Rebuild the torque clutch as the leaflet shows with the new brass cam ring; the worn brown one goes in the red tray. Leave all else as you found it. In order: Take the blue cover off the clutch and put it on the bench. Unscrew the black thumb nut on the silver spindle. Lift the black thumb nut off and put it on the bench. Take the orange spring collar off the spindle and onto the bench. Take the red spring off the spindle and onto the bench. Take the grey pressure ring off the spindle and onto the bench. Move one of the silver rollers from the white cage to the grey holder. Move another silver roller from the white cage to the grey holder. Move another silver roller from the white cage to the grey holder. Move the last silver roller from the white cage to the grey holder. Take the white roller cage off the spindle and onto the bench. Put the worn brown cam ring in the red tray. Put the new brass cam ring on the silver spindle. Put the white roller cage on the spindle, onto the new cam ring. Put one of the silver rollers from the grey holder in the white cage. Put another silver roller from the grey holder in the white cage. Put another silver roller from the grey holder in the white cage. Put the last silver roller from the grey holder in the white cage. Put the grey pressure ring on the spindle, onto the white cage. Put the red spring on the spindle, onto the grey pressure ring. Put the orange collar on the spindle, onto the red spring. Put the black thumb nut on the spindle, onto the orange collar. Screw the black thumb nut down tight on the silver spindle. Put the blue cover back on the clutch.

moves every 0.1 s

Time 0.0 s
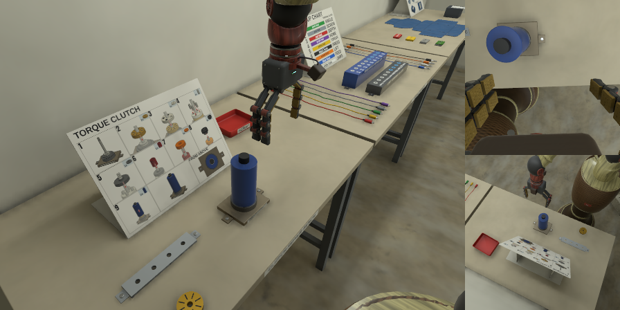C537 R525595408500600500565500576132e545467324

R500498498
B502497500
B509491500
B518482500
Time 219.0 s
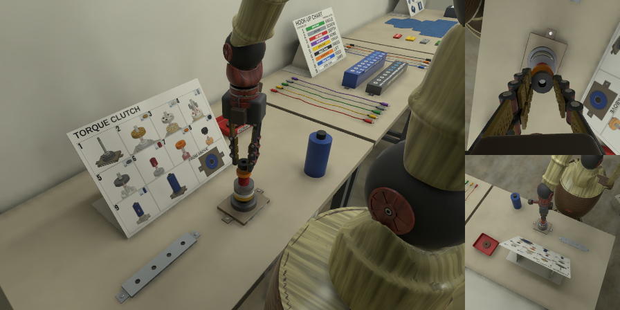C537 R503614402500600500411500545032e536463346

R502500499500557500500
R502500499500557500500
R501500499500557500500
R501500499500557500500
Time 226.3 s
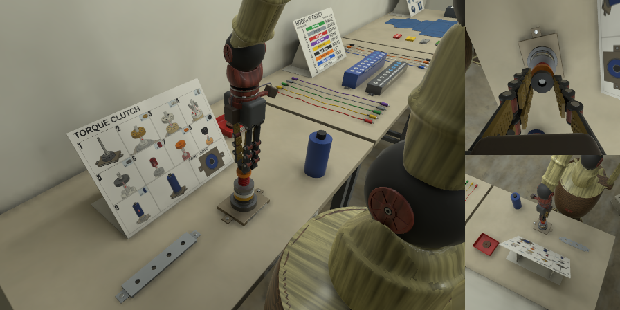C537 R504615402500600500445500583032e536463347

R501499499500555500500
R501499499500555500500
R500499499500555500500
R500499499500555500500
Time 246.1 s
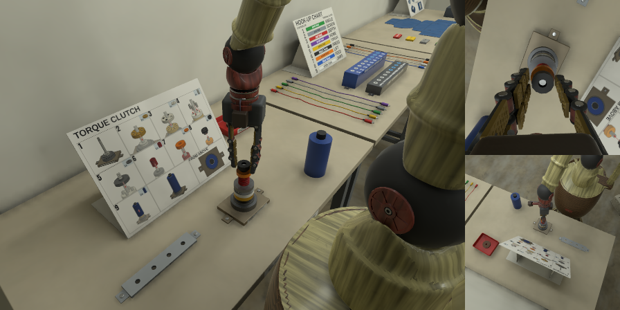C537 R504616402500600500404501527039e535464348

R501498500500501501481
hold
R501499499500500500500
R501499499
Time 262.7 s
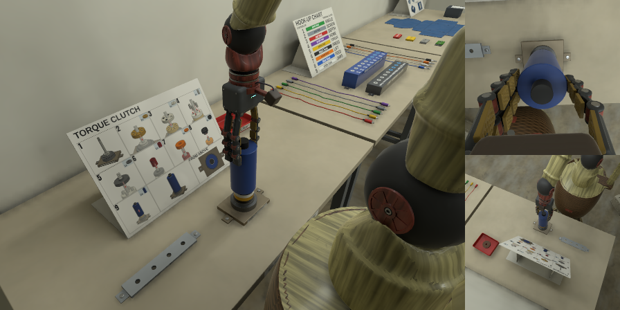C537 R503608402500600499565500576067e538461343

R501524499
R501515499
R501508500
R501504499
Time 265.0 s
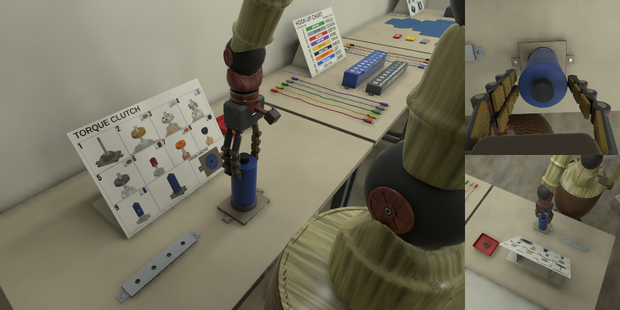C537 R503616402500600500565500576078e535464348

R501473499500500500540
R501462499500500500540
R500456500500500500540
R500459499500500500538
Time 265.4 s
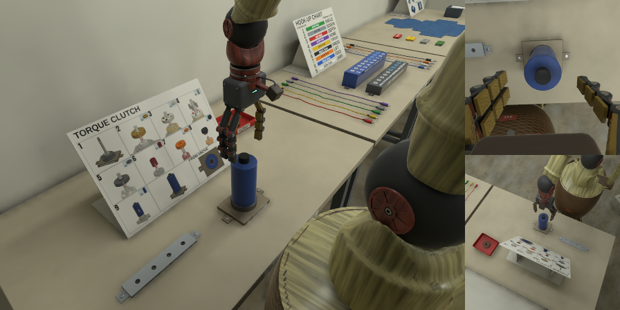C537 R504601402500600500565500576107e540459339

R500469500
R501480500
R501490500
hold
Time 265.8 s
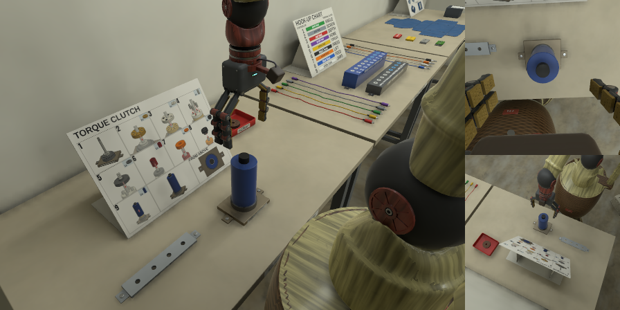C537 R503594402500600500565500576132e543456334

hold
hold
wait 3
R502499500
hold
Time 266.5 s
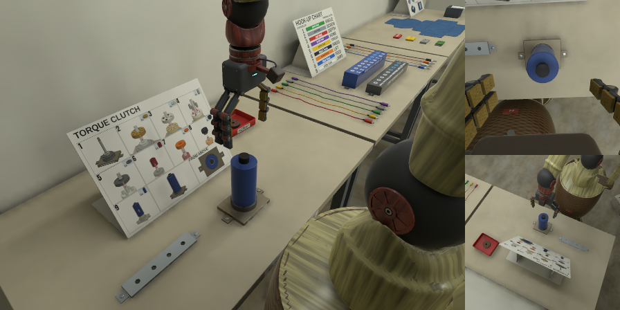C537 R504594402500600500565500576132e543456334

hold
hold
hold
hold
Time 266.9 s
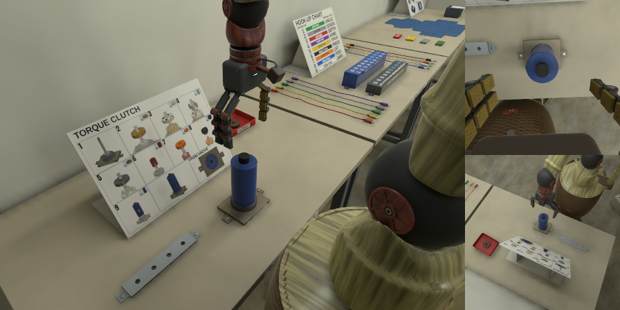C537 R504594402500600500565500576132e543456334

hold
hold
hold
hold
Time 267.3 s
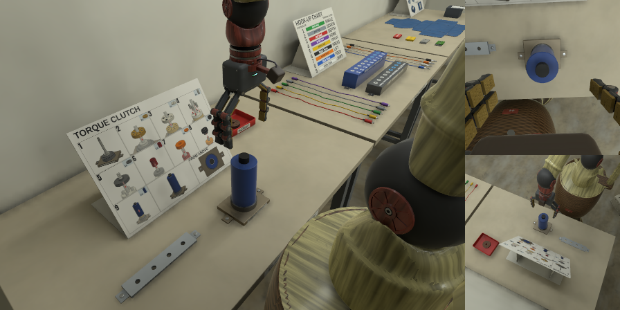C537 R504594402500600500565500576132e543456334

done
